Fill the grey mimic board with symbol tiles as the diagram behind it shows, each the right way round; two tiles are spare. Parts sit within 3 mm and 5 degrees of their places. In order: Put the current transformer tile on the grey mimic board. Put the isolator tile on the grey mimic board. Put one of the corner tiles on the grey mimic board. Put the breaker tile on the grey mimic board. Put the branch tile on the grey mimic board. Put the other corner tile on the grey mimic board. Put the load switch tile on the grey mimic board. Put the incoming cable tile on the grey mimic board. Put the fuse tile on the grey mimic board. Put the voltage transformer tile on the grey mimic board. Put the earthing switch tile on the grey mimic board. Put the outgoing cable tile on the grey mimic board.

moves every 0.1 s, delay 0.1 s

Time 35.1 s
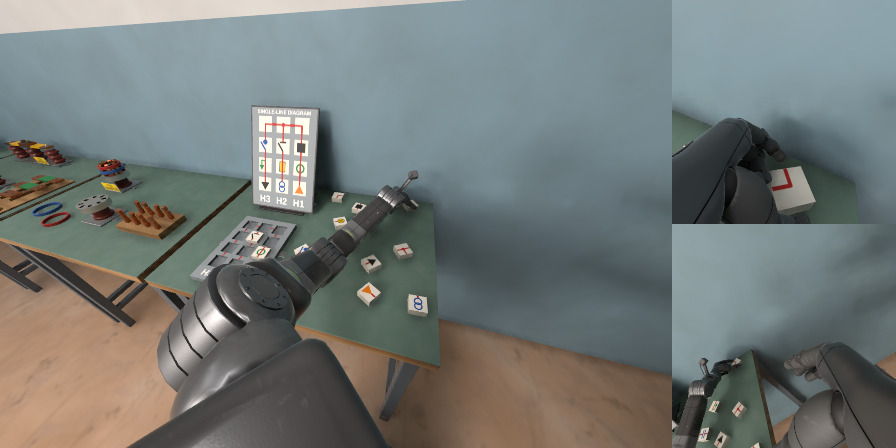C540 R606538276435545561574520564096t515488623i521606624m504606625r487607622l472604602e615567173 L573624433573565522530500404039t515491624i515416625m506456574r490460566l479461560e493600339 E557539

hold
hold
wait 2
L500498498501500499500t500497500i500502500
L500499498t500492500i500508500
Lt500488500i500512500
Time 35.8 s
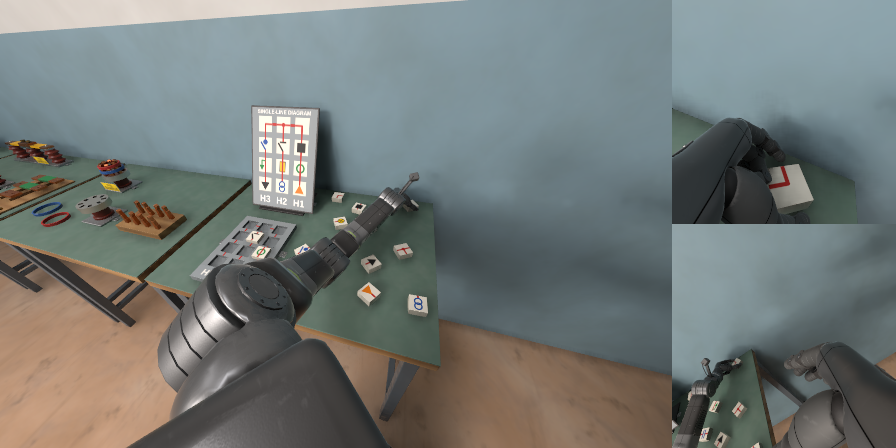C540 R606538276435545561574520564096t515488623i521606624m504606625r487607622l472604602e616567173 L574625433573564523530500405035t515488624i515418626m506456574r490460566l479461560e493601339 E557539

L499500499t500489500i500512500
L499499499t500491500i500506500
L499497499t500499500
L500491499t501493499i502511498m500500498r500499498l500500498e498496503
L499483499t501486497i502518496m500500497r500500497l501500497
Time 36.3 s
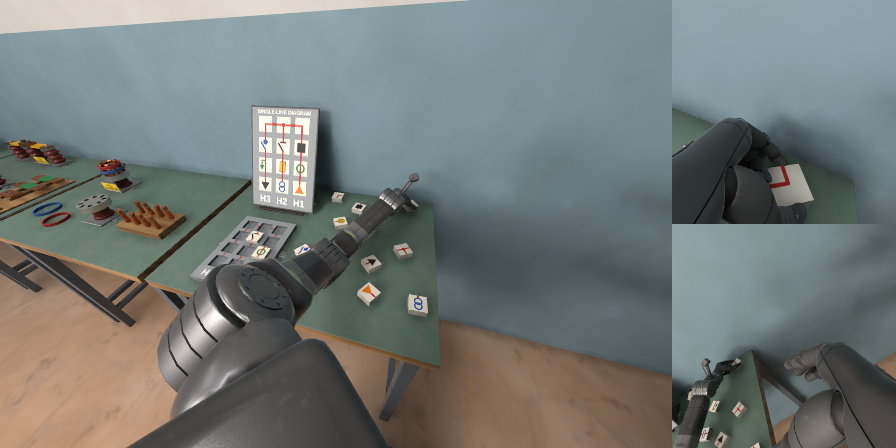C540 R607538277435545561574520564096t515488623i521606624m504606625r487607622l472604602e616567174 L573625433573564523530500405025t515481625i515426626m506456573r490460565l478461559e493601339 E557539

L497473499500499500500t501483496i502519495m500500497r500500497
L492469496500498500500t501480495i502520495m500500497r500500497l501499497
L481471493501496499500m500500497r500500497
L470478490502494498500t502480496m500500497r500500497l500500498
L458488487502491497500m500500497r500500497l500500498
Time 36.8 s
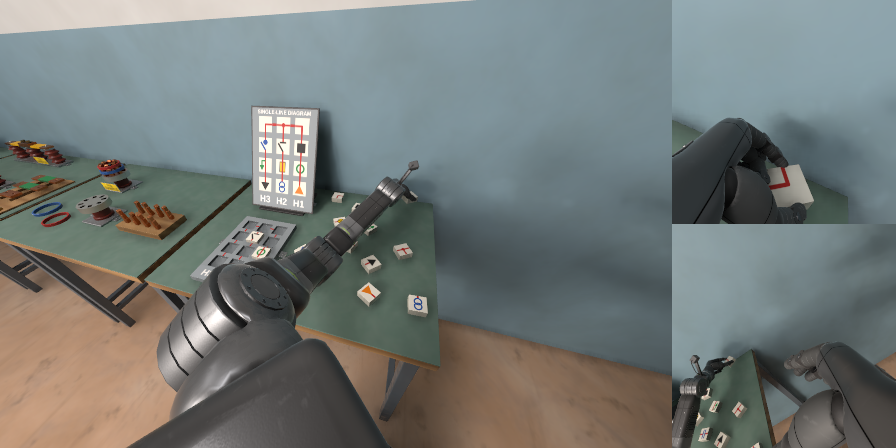C540 R606538276435545561574520564096t515488623i521606624m504606625r487607622l472604602e615567173 L567613431573563528535501406024t515481624i515428625m507456568r490460560l479460555e486602340 E557539

L450495485502489497500e460519487
L446499483502488497500m500500497r500499497l500499498e457519483
L445499482502488498500e459518481
L446499483502488498500e463516479
L446500483502487499500m500499498r500499499l500499498e466514477
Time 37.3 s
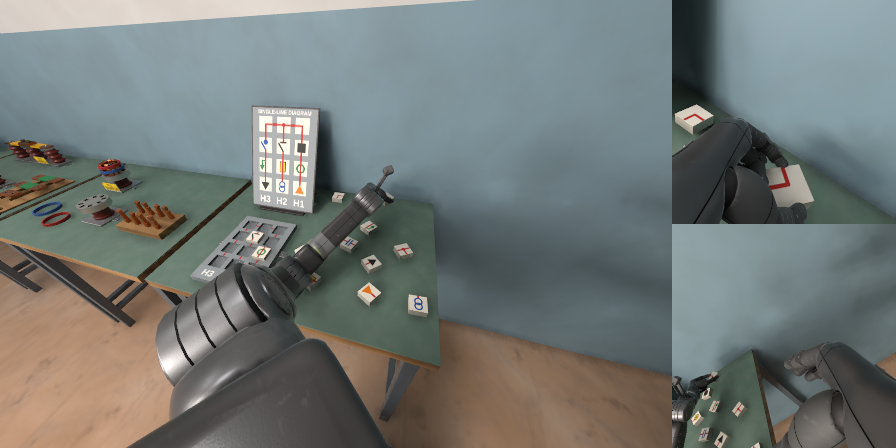C540 R607538277435545561574520564096t515488623i521606624m504606625r487607622l472604602e616567174 L541611424568559544553502415024t515481624i515428625m507456564r490459557l478459552e466611331 E557539

L446500483502487499500e468512476
L445500483502487499500e469511475
L445500483501488500500r499499499
L445500483500488501500
L500499499500500500500
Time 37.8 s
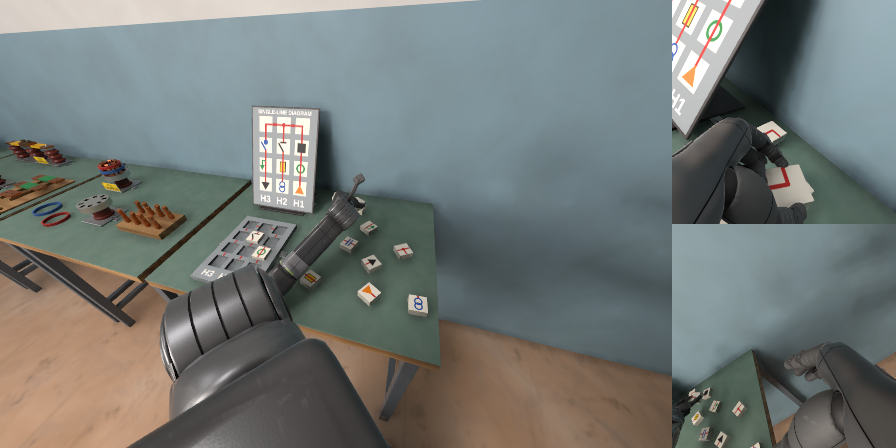C540 R607538277435545561574520564096t515488623i521606624m504606625r487607622l472604602e616567174 L519611419560557556566503425024t515481624i515428625m507455563r490458556l478458551e454615322 E557539

L498498500
hold
hold
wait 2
Le511508493
Le530519483
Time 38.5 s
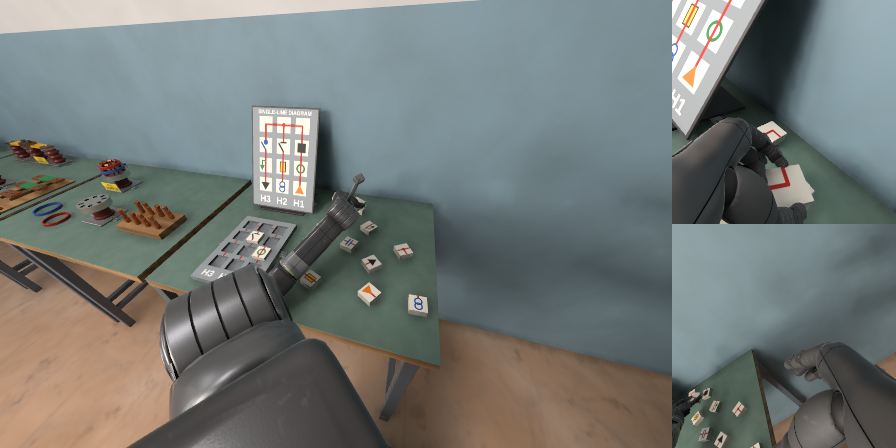C540 R607538277435545561574520564096t515488623i521606624m504606625r487607622l472604602e616567174 L519611419560557557567504426024t515481624i515428625m507455563r490458556l478458551e454615322 E557539

L500500499500500500500
hold
hold
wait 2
L501499499
R499493499e500493498 L501494499e527512485
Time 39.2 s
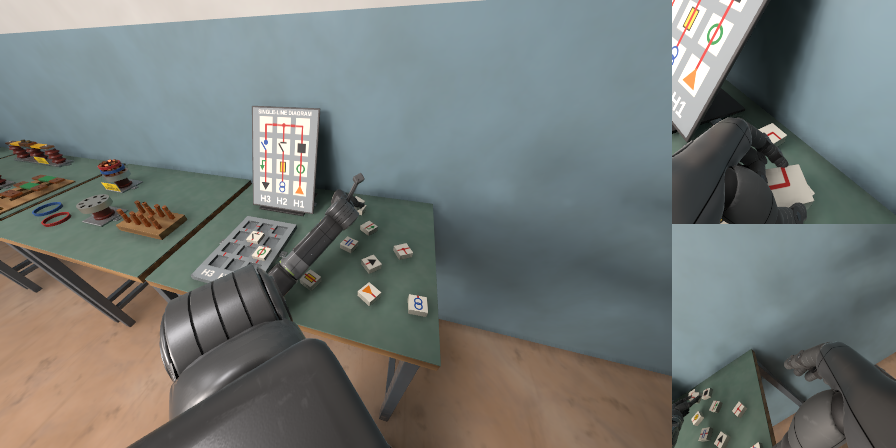C540 R607538277435545561574520564096t515488623i521606624m504606625r487607622l472604602e616567174 L518610419560556557567504426024t515481624i515428625m507455563r490458556l478458551e454615322 E557539

R499486499e499483496 L501486500e557517470
R501500500e500501500 L501501500500500501500
hold
hold
hold
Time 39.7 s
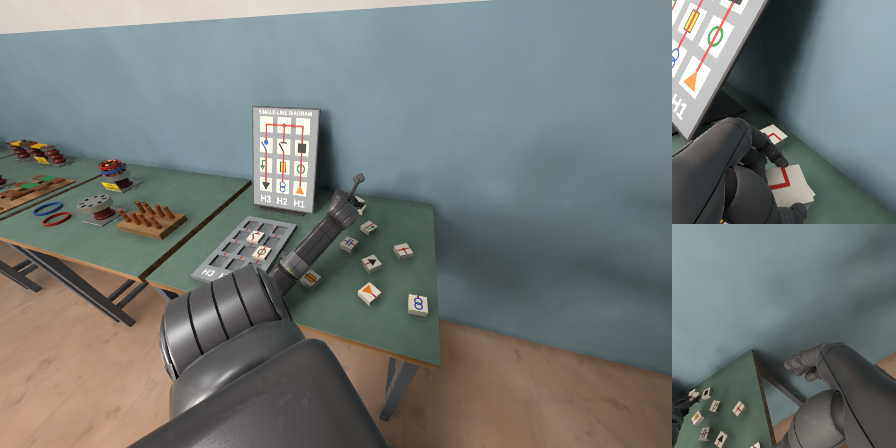C540 R607538277435545561574520564096t515488623i521606624m504606625r487607622l472604602e616567174 L518610419559557557567505426024t515481624i515428625m507455563r490458556l478458551e454616322 E557539

hold
L501492501496501503500
L501485501492503506500
L501478502489504509500
L501479501488503509500
L500479500489503509500
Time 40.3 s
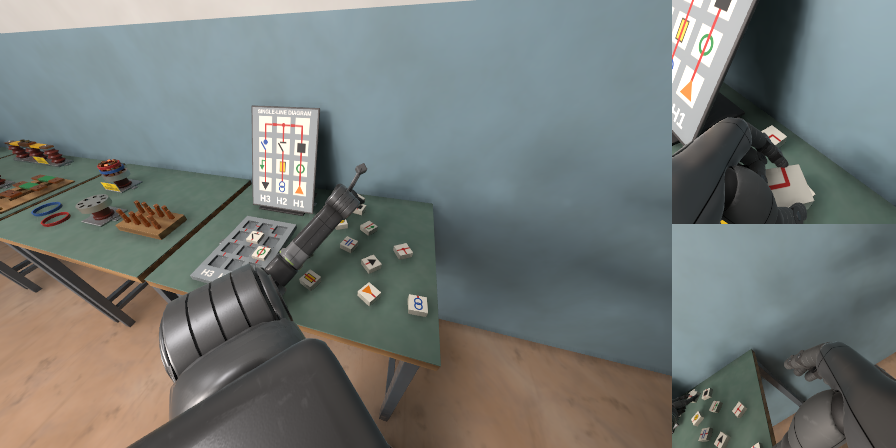C540 R607538277435545561574520564096t515488623i521606624m504606625r487607622l472604602e616567174 L518606419557566550564503424024t515481624i515428625m507455563r490458556l478458551e455611328 E557539

L500482499491503508500
L500489499494502505500e501486514
hold
hold
hold
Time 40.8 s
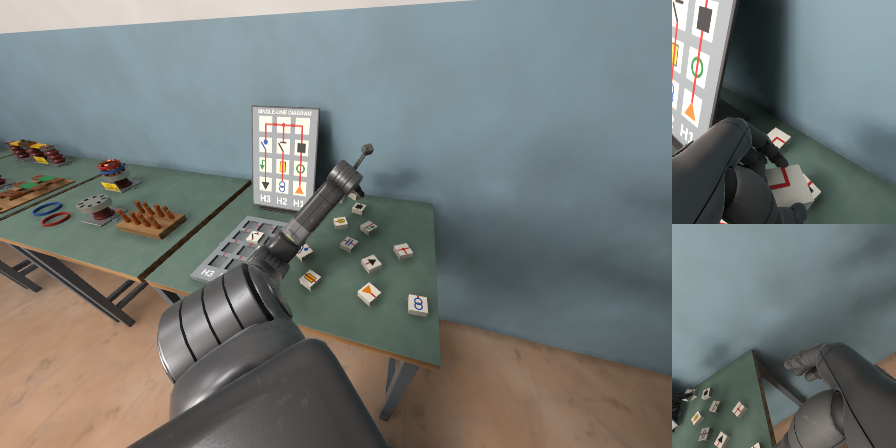C540 R607538277435545561574520564096t515488623i521606624m504606625r487607622l472604602e616567174 L518600419550577538561499421024t515481624i515428625m507455563r490458556l478458551e456603337 E557539

hold
hold
L501499499
hold
hold
L500498499
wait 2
Le494494502
Le484484507
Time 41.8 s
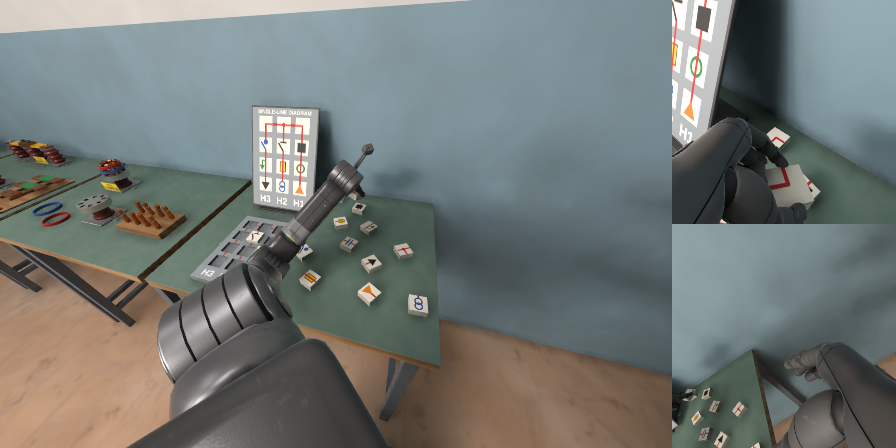C540 R607538277435545561574520564096t515488623i521606624m504606625r487607622l472604602e616567174 L518600419551577539561499421024t515481624i515428625m507455563r490458556l478458551e456602337 E557539

Le477476511
Le475471512
Le477469512
Le479467511
Le485474508
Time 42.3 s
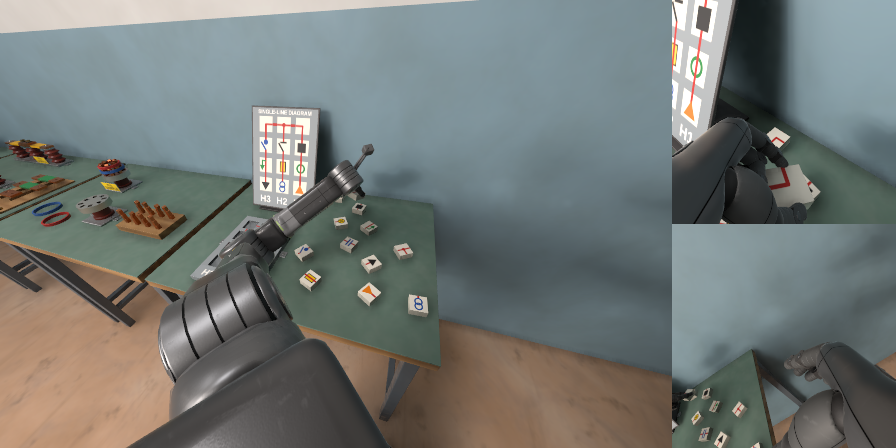C540 R607538277435545561574520564096t515488623i521606624m504606625r487607622l472604602e616567173 L518600419550577539562499421024t515481624i515428625m507455563r490458556l478458551e445588343 E557539

hold
hold
hold
hold
L495500497501499499500t501480496r500499500
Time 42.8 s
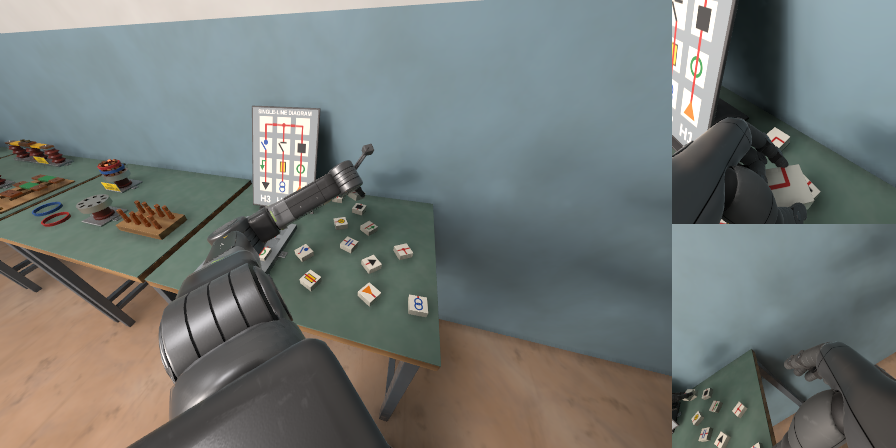C540 R607538277435545561574520564096t515488623i521606624m504606625r487607622l472604602e616567173 L518600419551577539562499421024t515481624i515428625m507455563r490458556l478458551e443585344 E557539

L488502495503497497500
L477505491506494495500e479511482
L466508488508491493500e474519472
L456511485510489492500e472527461
L451513483510488492500e474532453
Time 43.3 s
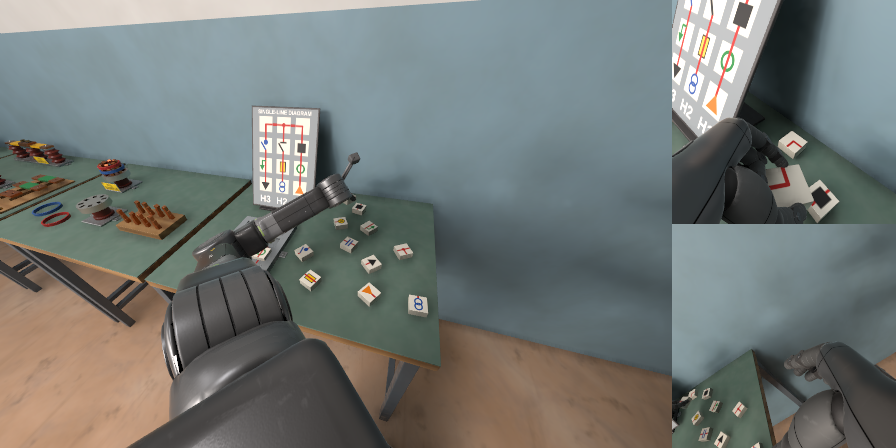C540 R607538277435545561574520564096t515488623i521606624m504606625r487607622l472604602e616567173 L506604416552568552570501428024t515481624i515428625m507455563r490457556l478458551e433593333 E557539

L448514482509487494500e476529451
L448514483508486496500e480524453
R501500499 L449514484506486499500e484517459
L450514484503486501500e486512463
L451514485499486502500e488507470
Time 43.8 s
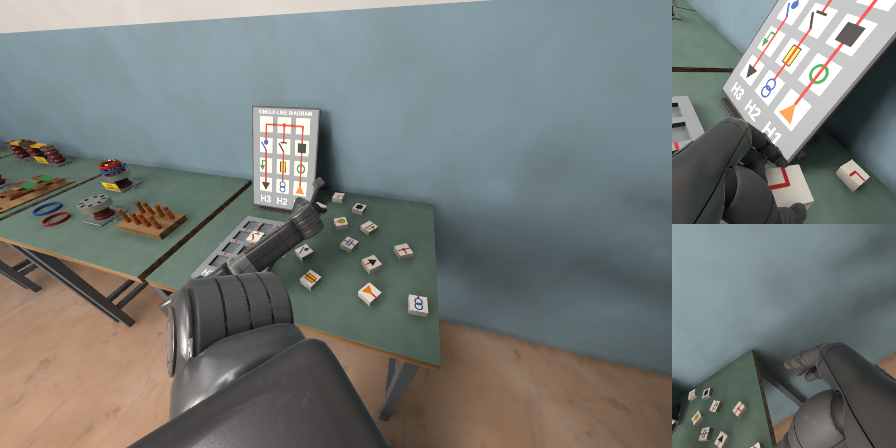C540 R607538277435545561574520564096t515488623i521606624m504606625r487607622l472604602e616567174 L479611408542558570584504447024t515481624i515428625m507455563r490457556l478458551e423603311 E557539

L451514485496486504500e489503475
L452513486494486505500e490499481
L454512486492487506500e491497485
L462510489492489505500e493497490
L471508492493491504500e495498494
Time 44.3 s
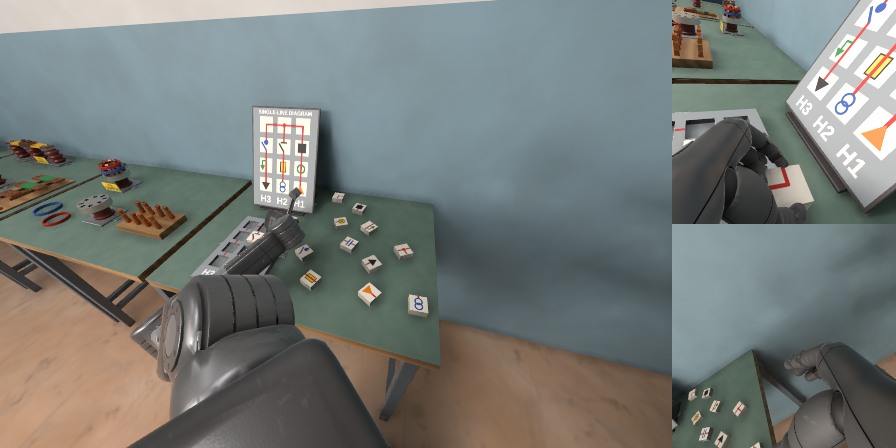C540 R607538277435545561574520564096t515488623i521606624m504606625r487607622l472604602e616567174 L455618402521567571594507466024t515481624i515428625m507455563r490457556l478458551e418603301 E557539

L484505495
L493503497498497501500
L499501499
hold
hold
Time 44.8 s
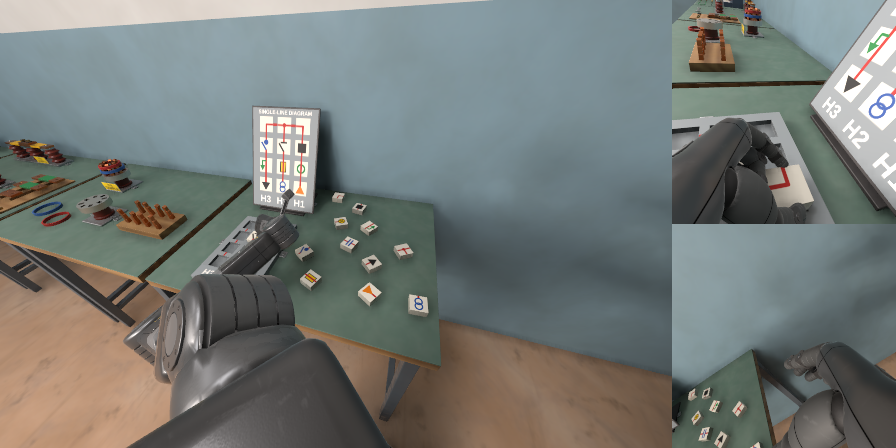C540 R607538277435545561574520564096t515488623i521606624m504606625r487607622l472604602e616567174 L450620400516571569595507471024t515481624i515428625m507455563r490457556l478458551e418603300 E557539

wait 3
L500501500
L499503500501501500500
L500504500
L502503500
L503502500502500498500
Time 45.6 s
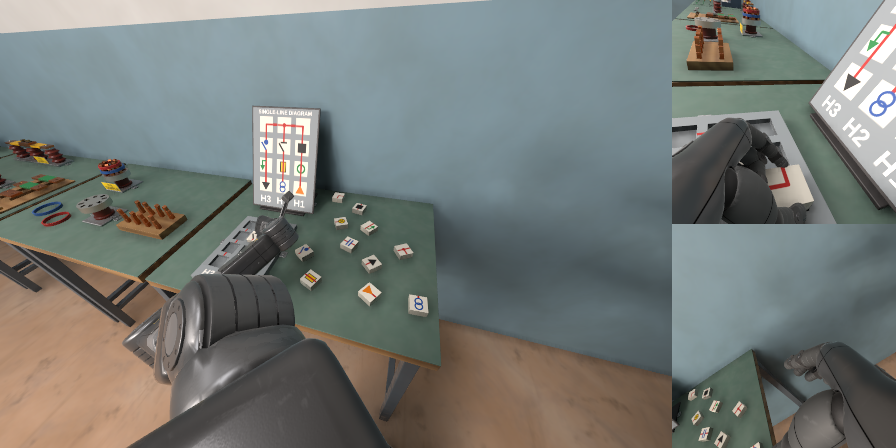C540 R607538277435545561574520564096t515488623i521606624m504606625r487607622l472604602e616567174 L450621401516570570595507470024t515481624i515428625m507455563r490457556l478458551e418604299 E557539

L502503499503500495500
L499505498504500493500
L498505498505500493500
Le498502491
hold
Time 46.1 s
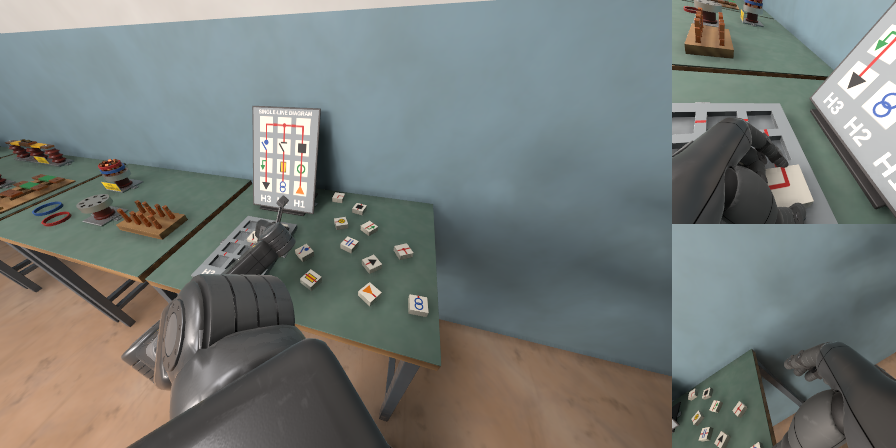C540 R607538277435545561574520564096t515488623i521606624m504606625r487607622l472604602e616567174 L449623400522564574596501471024t514481624i515428625m507455563r490457556l478458551e419606295 E557539

L501499500
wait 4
L501500501
hold
hold
hold
L502499501t501485497i502515497
Lt501495499i501505499
